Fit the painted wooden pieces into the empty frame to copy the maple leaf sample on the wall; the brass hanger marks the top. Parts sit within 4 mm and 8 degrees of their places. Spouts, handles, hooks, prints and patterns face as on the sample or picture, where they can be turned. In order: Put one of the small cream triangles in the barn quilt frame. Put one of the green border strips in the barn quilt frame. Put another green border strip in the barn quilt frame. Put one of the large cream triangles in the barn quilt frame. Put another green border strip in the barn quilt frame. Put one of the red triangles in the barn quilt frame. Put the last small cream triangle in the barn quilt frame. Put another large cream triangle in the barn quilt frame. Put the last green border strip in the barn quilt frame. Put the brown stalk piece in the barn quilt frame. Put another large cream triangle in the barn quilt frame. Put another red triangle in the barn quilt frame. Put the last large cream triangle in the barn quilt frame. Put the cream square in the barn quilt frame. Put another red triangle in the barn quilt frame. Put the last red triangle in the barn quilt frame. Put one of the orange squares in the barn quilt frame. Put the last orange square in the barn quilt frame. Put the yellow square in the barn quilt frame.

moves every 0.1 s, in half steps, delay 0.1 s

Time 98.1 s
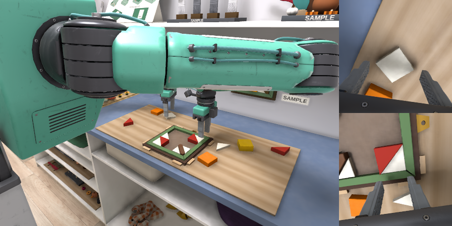C524 R533606431499600499557501582041e570522350 L498612499500600500468500405086e406539501

R519498492500462500500
R519498492500462500500
R518498494500462500500e502488494
R518498494500462500500
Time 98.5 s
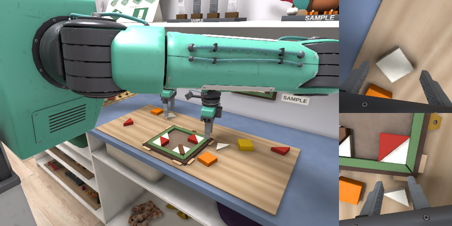C524 R538606429499600499529501596041e570520347 L498612499500600500468500405086e406539501

R518496494500462500500
R517496491500462500500
R517498491501462498500
R519500492501462498500
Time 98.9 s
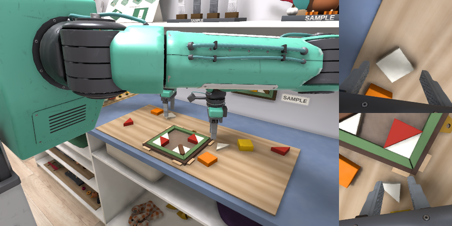C524 R542606427499600499501501600041e571519344 L498612499500600500468500405086e406539501

R518502494500462500500
R518504494500462500500
R516508492500462500500
R515510494498462499500
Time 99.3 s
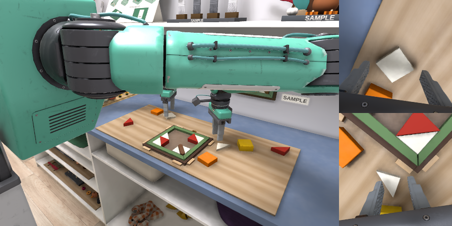C524 R546607426499600500477500597041e571519343 L498612499500600500468500405086e406539501

R512510494498464499500e499498507
R508510496501470498500
R505506497501478498500
hold
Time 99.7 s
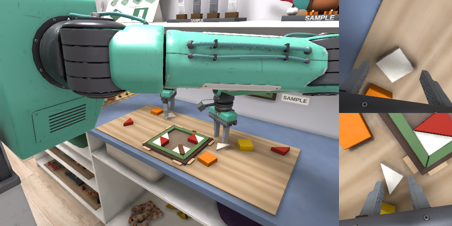C524 R549610425500600500454500589041e571519342 L498612499500600500468500405086e406539501

R498500499500496500500
R497498500
hold
hold
hold
